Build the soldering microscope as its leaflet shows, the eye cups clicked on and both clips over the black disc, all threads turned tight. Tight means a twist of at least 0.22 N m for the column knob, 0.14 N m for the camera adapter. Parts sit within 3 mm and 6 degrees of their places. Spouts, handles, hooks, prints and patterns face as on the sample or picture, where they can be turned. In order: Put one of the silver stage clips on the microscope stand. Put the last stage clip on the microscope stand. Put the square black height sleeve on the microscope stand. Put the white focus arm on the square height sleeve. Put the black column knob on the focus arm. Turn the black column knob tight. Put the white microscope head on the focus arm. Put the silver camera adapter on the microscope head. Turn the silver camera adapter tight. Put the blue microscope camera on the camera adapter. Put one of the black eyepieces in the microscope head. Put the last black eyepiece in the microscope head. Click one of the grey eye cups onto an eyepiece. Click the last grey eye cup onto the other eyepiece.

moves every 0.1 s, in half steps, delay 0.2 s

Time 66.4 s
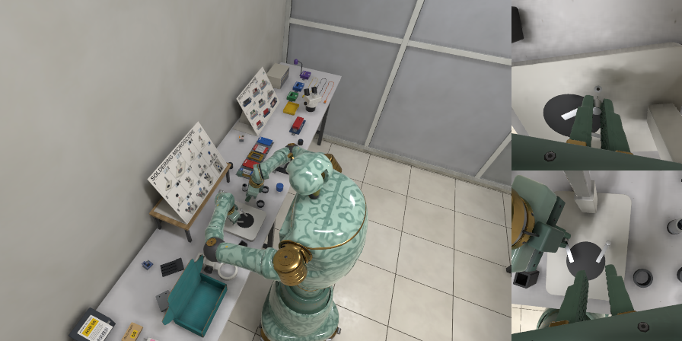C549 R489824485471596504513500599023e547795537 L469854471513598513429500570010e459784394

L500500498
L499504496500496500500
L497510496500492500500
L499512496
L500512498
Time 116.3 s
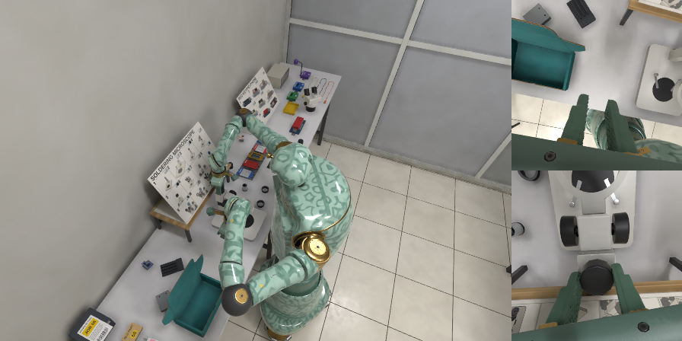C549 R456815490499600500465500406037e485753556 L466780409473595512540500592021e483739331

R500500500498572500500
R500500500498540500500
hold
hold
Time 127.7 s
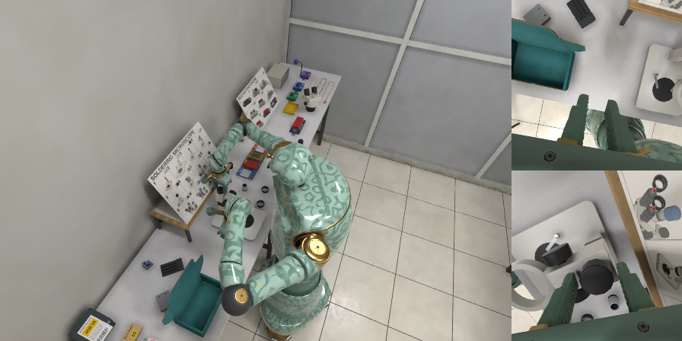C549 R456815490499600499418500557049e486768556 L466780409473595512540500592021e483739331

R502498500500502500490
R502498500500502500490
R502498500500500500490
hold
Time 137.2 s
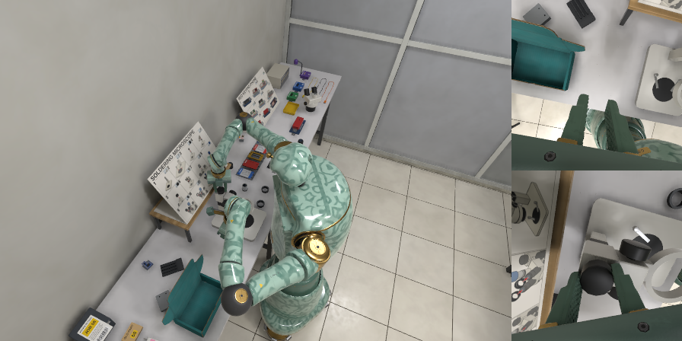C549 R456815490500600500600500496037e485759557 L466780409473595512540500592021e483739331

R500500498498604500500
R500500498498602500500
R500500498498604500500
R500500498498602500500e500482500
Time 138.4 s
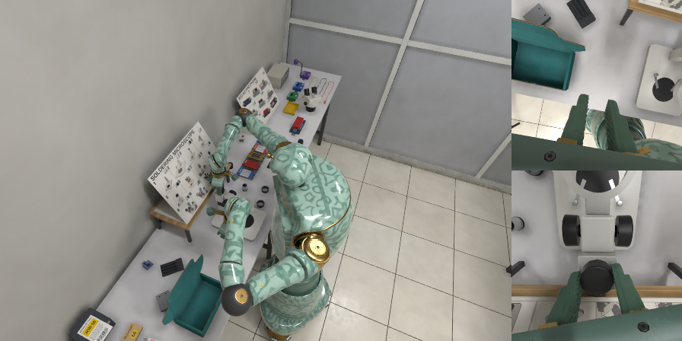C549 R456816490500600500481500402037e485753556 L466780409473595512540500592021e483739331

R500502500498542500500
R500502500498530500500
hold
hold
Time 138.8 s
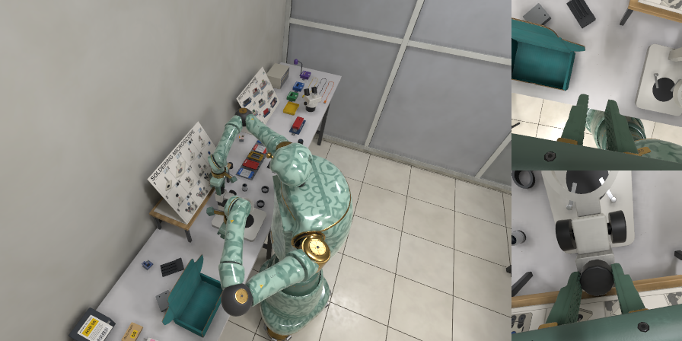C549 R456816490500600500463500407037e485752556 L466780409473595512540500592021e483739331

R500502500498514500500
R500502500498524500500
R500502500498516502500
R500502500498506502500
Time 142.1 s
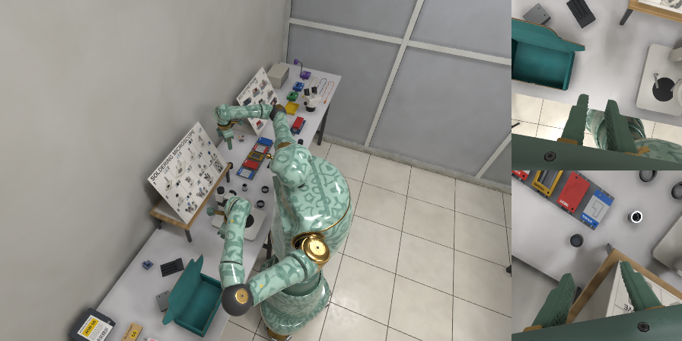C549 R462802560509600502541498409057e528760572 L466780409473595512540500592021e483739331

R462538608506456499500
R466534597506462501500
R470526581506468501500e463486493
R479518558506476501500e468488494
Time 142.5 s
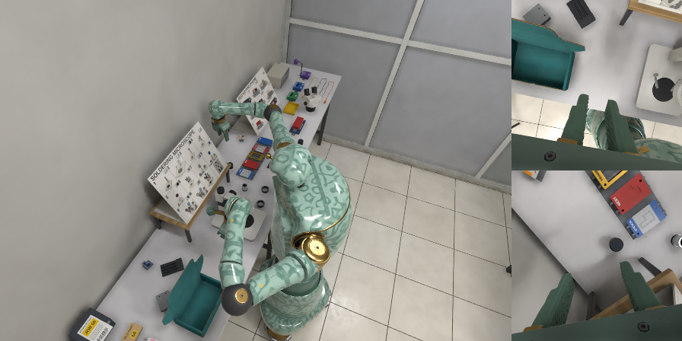C549 R454811585510599507569498427057e521758572 L466780409473595512540500592021e483739331

R490510529504488500500e484494496
hold
hold
hold
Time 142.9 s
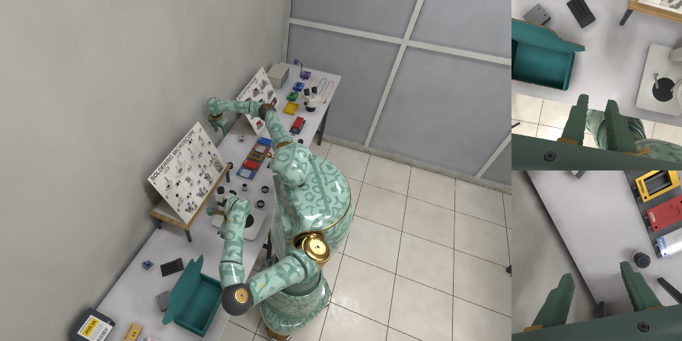C549 R450815597509599511580499440057e515756570 L466780409473595512540500592021e483739331

R500498500 B498499499
B488497494
B474494487
B462492482
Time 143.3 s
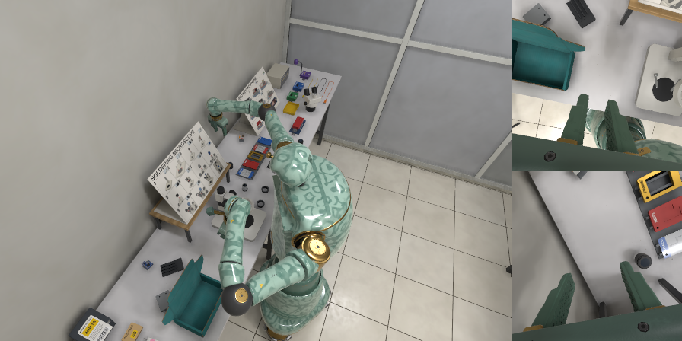C549 R450815598508599511580500440057e515756571 L466780409473595512540500592021e483739331

B457491480
B460491481
B470493486
B485496493
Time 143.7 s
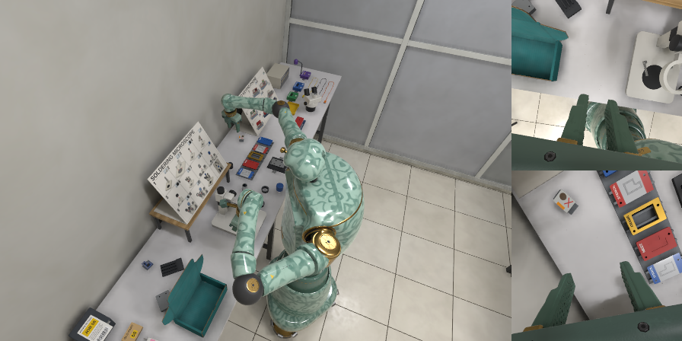C549 R473815608509599511577500437057e536756577 L480779419473595514545500590021e492739340

B496497497
B498495495
B495490491
B492485487
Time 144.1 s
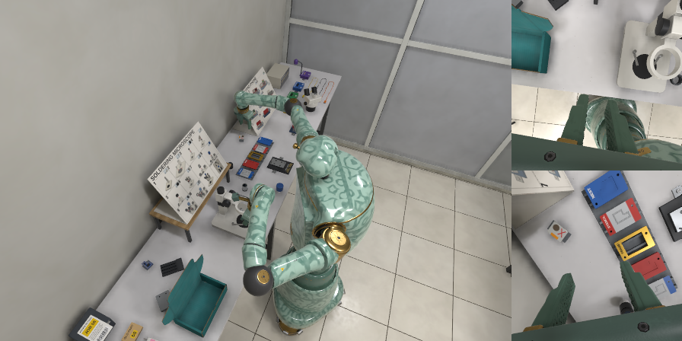C549 R486815613509599511575500434057e548756581 L488779424473595514547500588021e498739345

B490480484
B488475480
B486472477
B484469474
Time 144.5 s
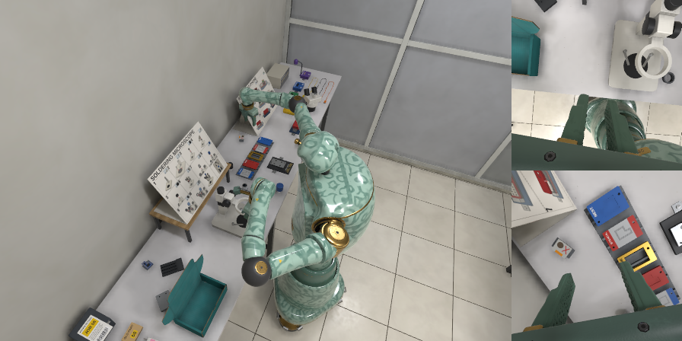C549 R495815622509599510573500432057e556756588 L490779433474595515550500586021e497739354

B483466472
B481464471
B480462469
B480461468
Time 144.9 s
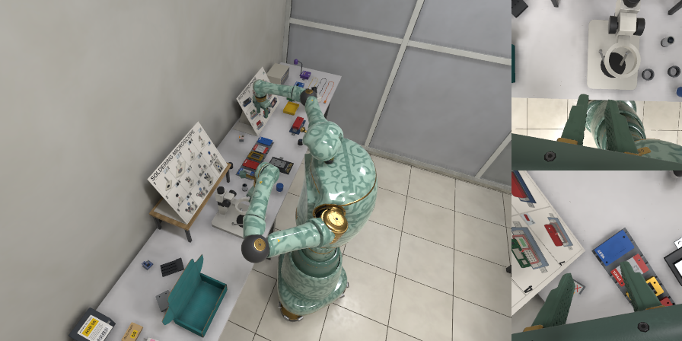C549 R516815642510599510567500426057e574756603 L496780454475595517557500582021e497739374

B480462468
B480462469
B481463470
B482464471
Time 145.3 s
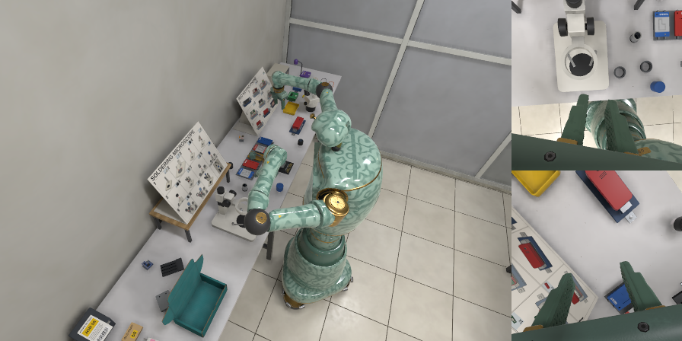C549 R544815664511599508560500420057e599756620 L506780479477595519565500576021e499739400

B483467473
B485470475
B487474478
B488477481
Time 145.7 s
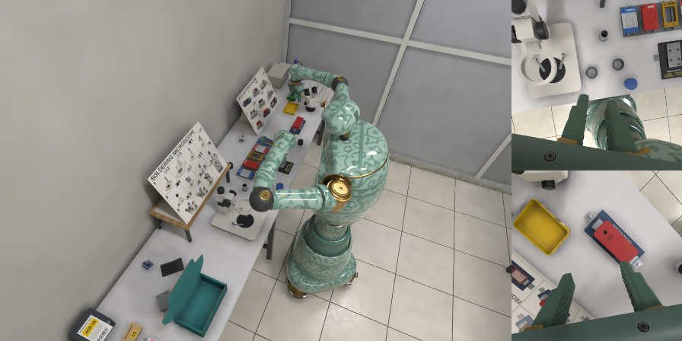C549 R572815682512599507553500415057e622756633 L517780502479595521571500570021e504739423

B490481485
B493486489
B496491492
hold
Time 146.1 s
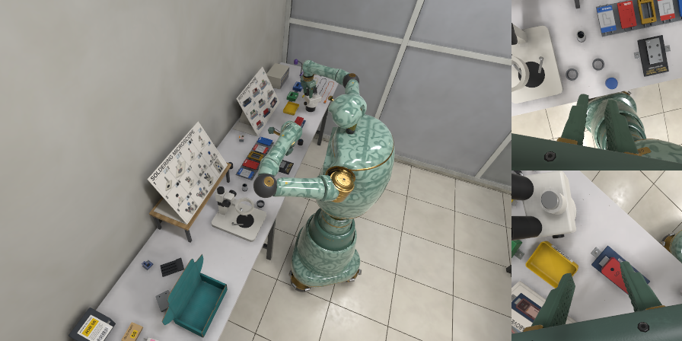C549 R591815693512599507547500412057e638756640 L526780515480595523575500566021e508739438

B503495496
B509487491
B515477485
B519472481
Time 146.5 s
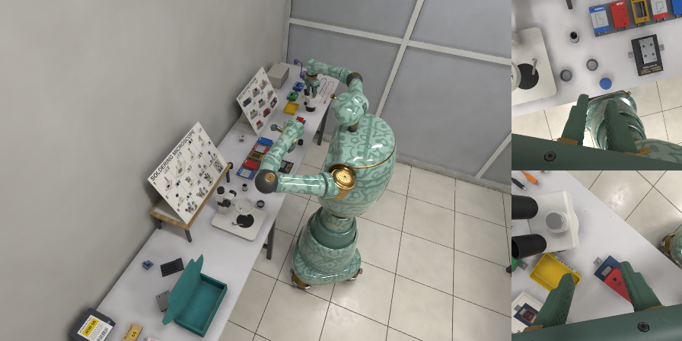C549 R596815695512599507546500411057e642756643 L528780519481595523576500565021e508739442

B520470480
B518474483
B512483489
hold
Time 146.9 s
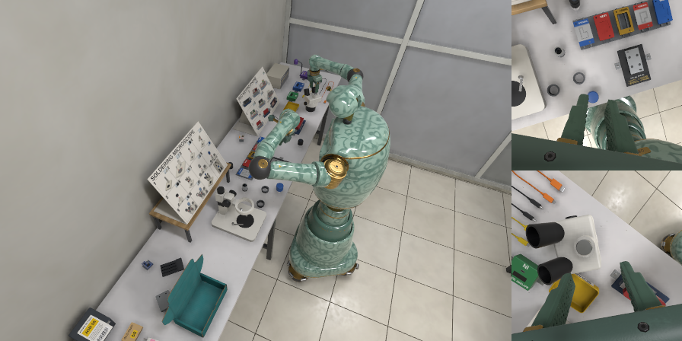C549 R603815710513599506541500409057e647756655 L526780538482595524580500560021e502739461

R501494494
hold
hold
hold
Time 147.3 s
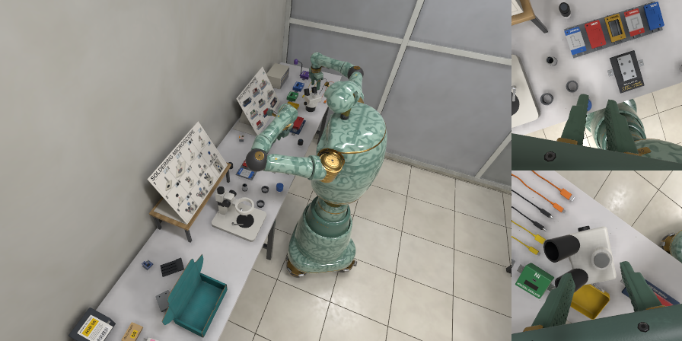C549 R606815715513599505539500408057e648756659 L525780545483595524581500559021e500739469

hold
hold
hold
hold
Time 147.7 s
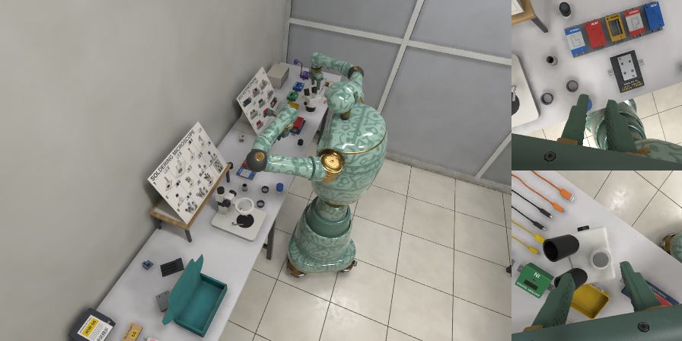C549 R606815715513599505539500408057e648756659 L525780545483595524581500559021e500739469

R500502500
R500510498
R502520496
R503532494
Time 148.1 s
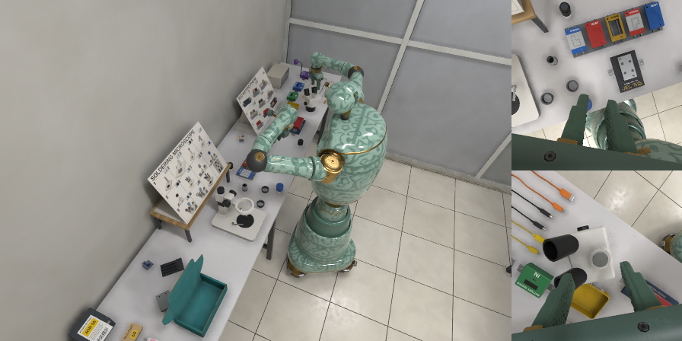C549 R606815715513599506539500408057e648756659 L525780545483595524581500559021e500739469

R501536494
R500524496
hold
hold
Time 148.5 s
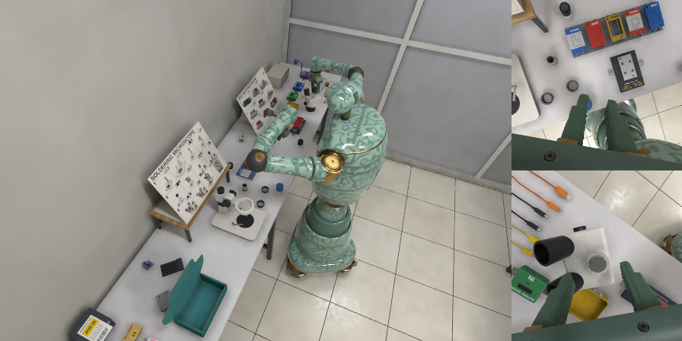C549 R606822714513599506539500408057e648757659 L525780544483595524581500559021e500739469

hold
hold
hold
R502498500
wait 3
R502508500
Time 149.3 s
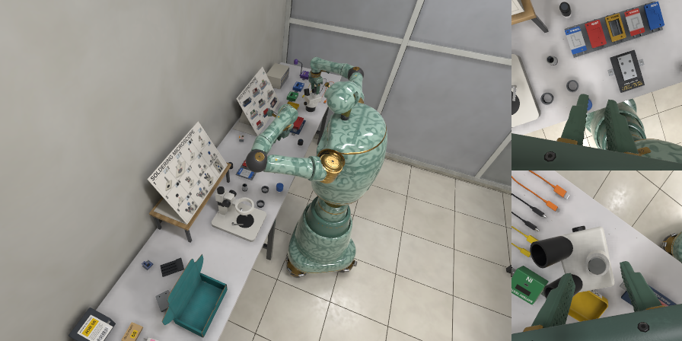C549 R606822714513599506539500408057e648757659 L525780544483595524581500559021e500739469

R504518500
R504532500
R506542501500502502500
R506542501
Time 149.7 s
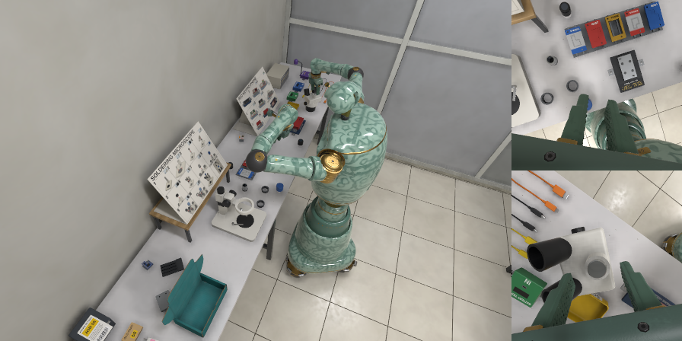C549 R607825714513599506539500408057e648757659 L525780544483595524581500559021e500739469

R506536501
R504520500500500500500
hold
hold
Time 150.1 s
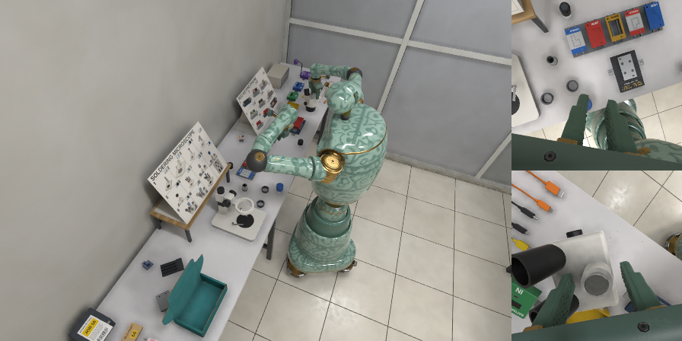C549 R608834715513599505538500408057e647759659 L525780544483595524581500559021e500739469

R500498498500500500460
R500498498500500500460
R500498500500500500461
hold
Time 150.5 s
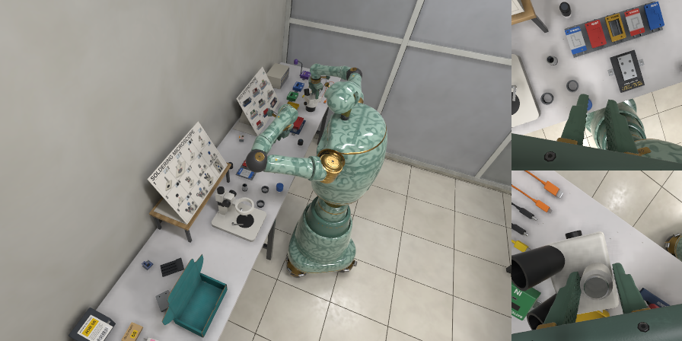C549 R608834715513599505538500408034e647759659 L525780544483595524581500559021e500739469

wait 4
R500482500
R500464498
R495442495502496500500
R486426486504490502500
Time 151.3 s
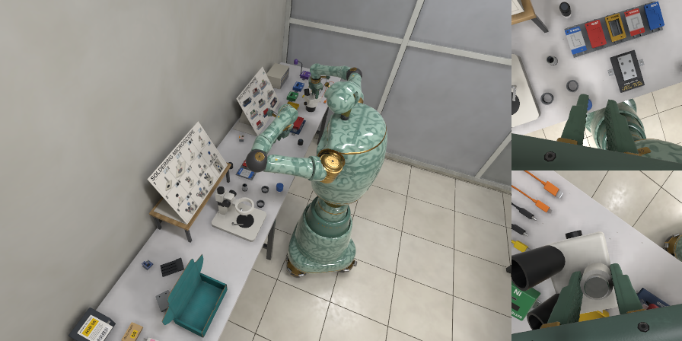C549 R608834715513599504538499408034e647759659 L525780545483595524581500559021e500739469

R473436471504480502500
R459458457502468502500
R443468441502456502500
R431466425502446502500
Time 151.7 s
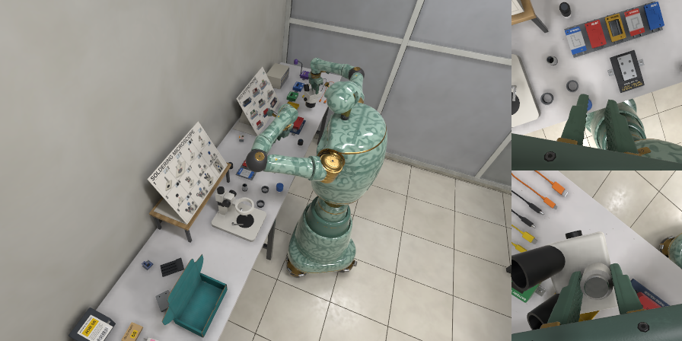C549 R605822712513599506546499411034e650757658 L525780545483595524581500559021e500739469

R426462416502440502500
R422460414502438502500
R420460414502438502500
R422462416502438502500
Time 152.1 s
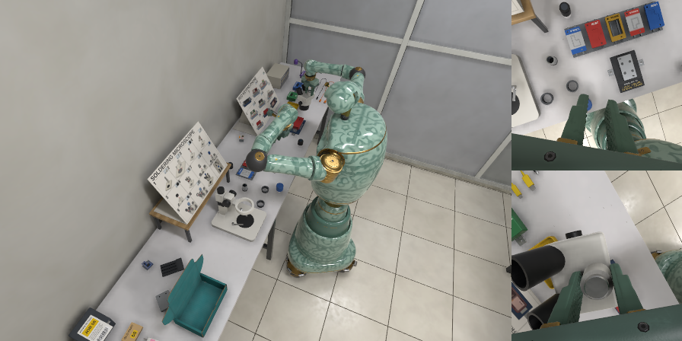C549 R591817697510599510576499435034e651757658 L525780545483595524581500559021e500739469

R422462414501438504500
R422462412500438504500e456482511
R422460412500438502500e446476511
R422460414502440502500e438476511
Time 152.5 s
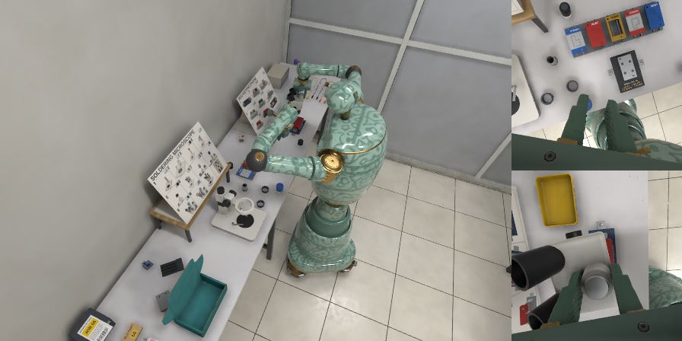C549 R574810678504599513597499476034e644756660 L525780545483595524581500559021e500739469

R422462414502440502500
R422460414500438504500
R424460412500440504500
R424462410500438502500
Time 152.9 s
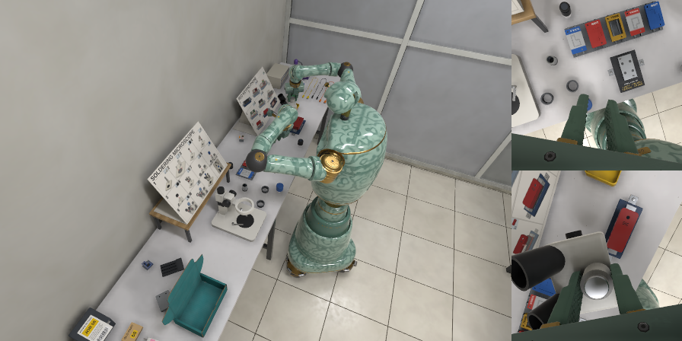C549 R557804659498599513597499524034e630751662 L525780545483595524581500559021e500739469

R422462412500438502500
R422462412500440502500
R424462412500440504500
R426462412500440504500e419486472
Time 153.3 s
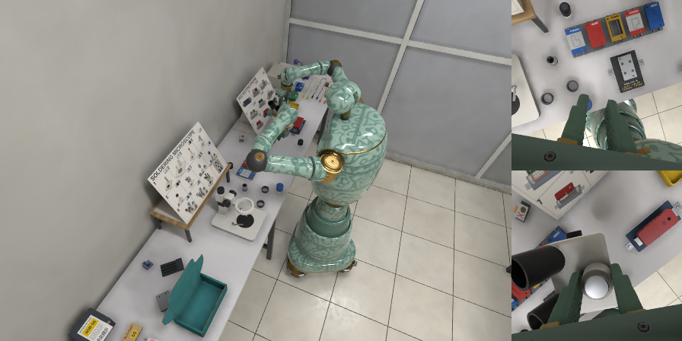C549 R540797640492599510576499565034e612747661 L525780545482595524581500559021e500739469

R426462412500440502500e414486463
R424460410498438502500e411486455
R424460412498438502500e414492449
R424460414500440502500e418496444
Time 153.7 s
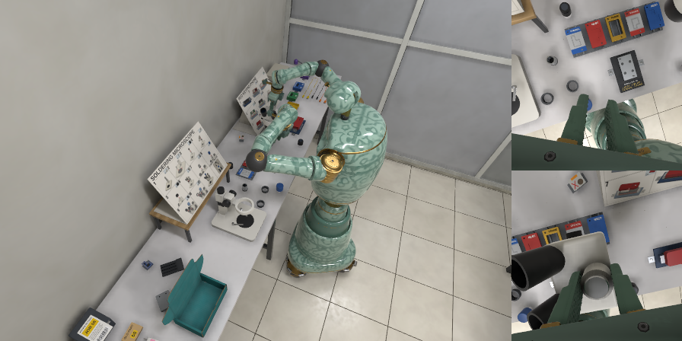C549 R523790621488599506538499592034e592744654 L525780545483595524581500559021e500739469

R430464417498444502500e427494441
R437466422498446502500
R448468435498456502500
R460474451498466502500
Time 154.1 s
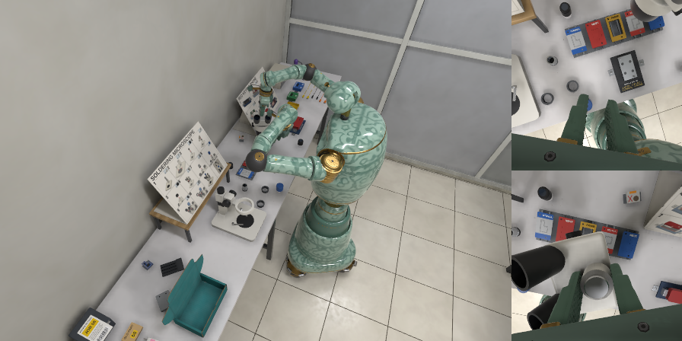C549 R507784602488599500493499600034e574742641 L525780544483595524581500559021e500739469

R479482473498482502500
R495488493
hold
R504492500498500500500
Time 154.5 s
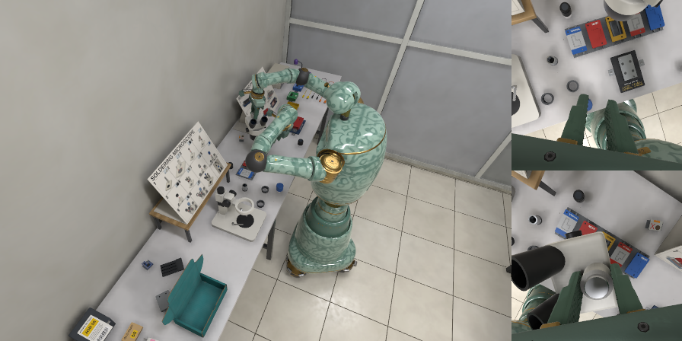C549 R498780591487599496467500594034e564742631 L525780544483595524581500559021e500739469

hold
B500500506
R502492500 B500500516
B500500526
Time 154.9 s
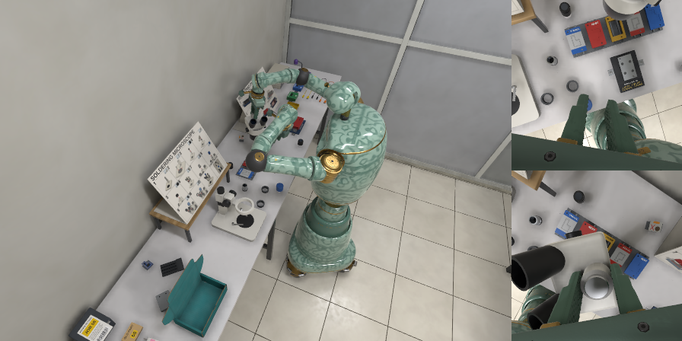C549 R498780591487599496467499594034e564742631 L525780544483595524581500559021e500739469

B499500537
B499500547
B500500555
B500500563
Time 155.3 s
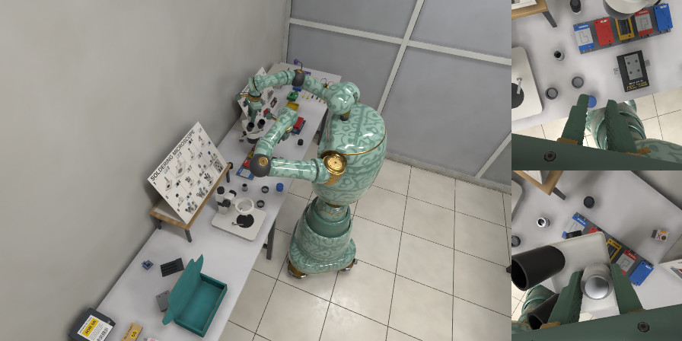C549 R493780583488599495460500592034e556743627 L523780538481595523576500565021e504739460

B499500568
B499500574
B499500575
B499500576
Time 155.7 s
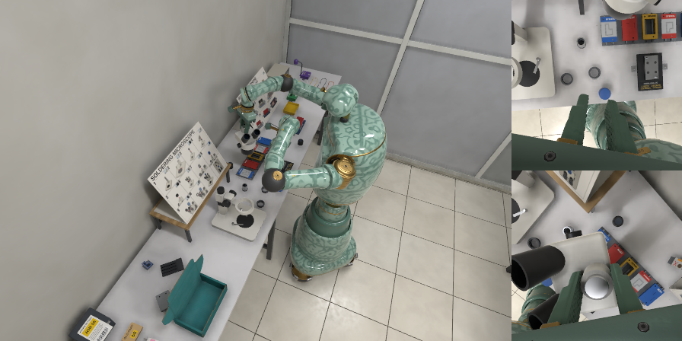C549 R483780559489599493443500582034e538743614 L522780520477595519563500578021e518739440

B499500578
B499500575
B499500571
B499500567
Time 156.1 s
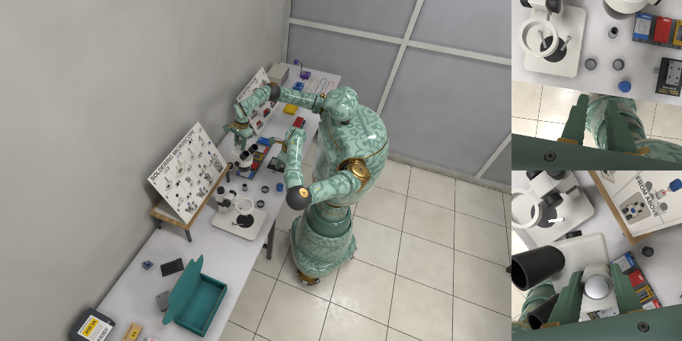C549 R479780526491599490426500567034e519743593 L526780498473595513543500591021e541739420

R504492502498500498500 B500500559
R504492502 B500500552
B499500543
B499500533
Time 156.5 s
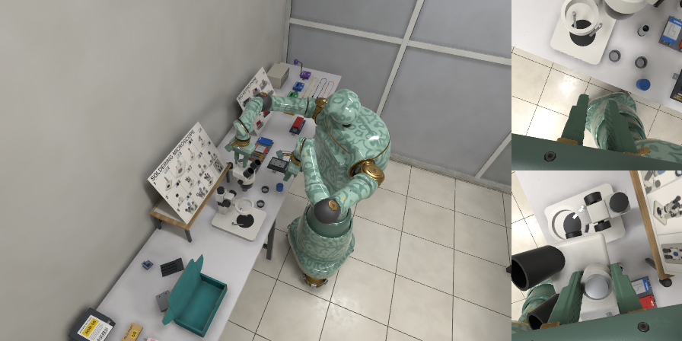C549 R482780498493599489414500550034e507743572 L533780480471595507523500597021e564739407

B500500523
B500500512
hold
hold
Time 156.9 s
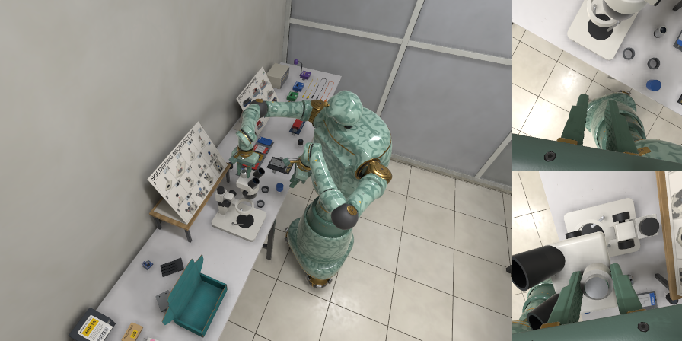C549 R486780484495599488409500541034e502743560 L539780471470595504512500599021e577739402

hold
hold
hold
R499502508 L501506506500504500500
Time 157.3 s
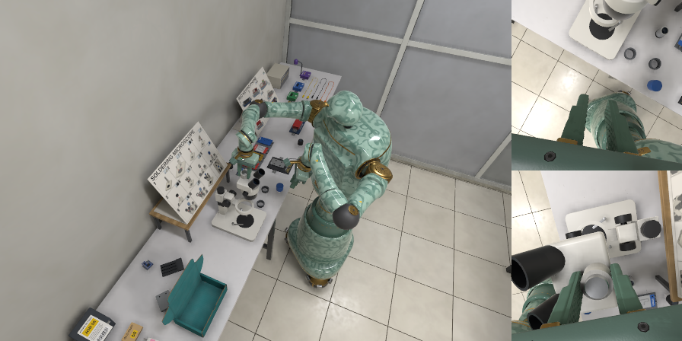C549 R486780483495599488408500540034e502743559 L539780471470595504512500599021e577739401

R494514513 L502516516500506500500
R492526519500502500500 L500532530500512502500
R491528521 L501546540500520502500
R496516516500502498500 L502562553502526502500
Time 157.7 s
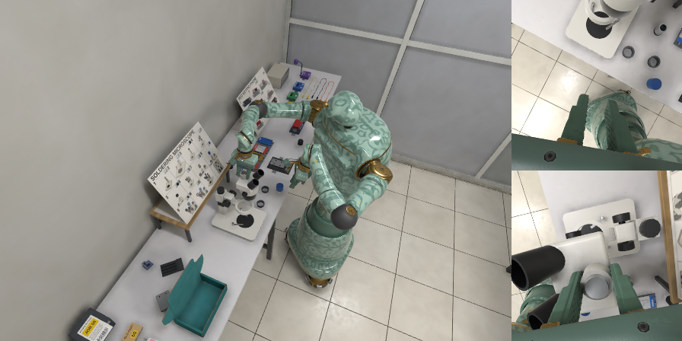C549 R484784485494599488409500540034e502744561 L539782473470595505515500599021e576740402

L500574564502530502540
L499582570502534502500
L499584572502534502500
L499584572502534502500
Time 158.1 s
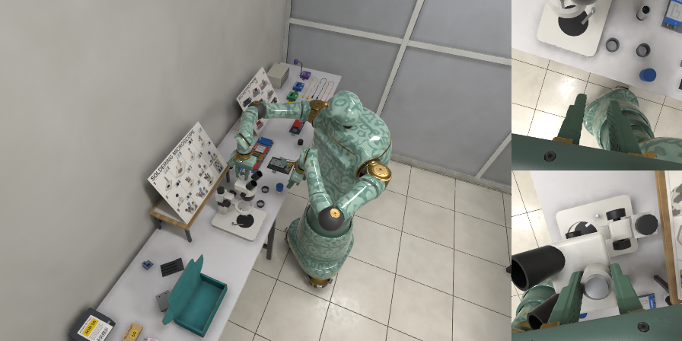C549 R483788488494599489409499542034e501748563 L538798486471595511535500594042e568753408

L499586574503536504500e486606551
L499584572503534504500
L501584571502534502500
L501586573502534502500
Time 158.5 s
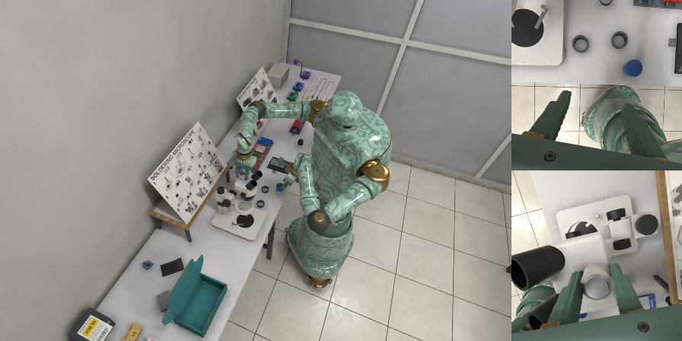C549 R483788488494599489409499542034e501748563 L537817501474595519559500581061e561773419

L499586572503534504500
L498578566503532504500
L501572561502530502500
L500562550502524502500e515546542
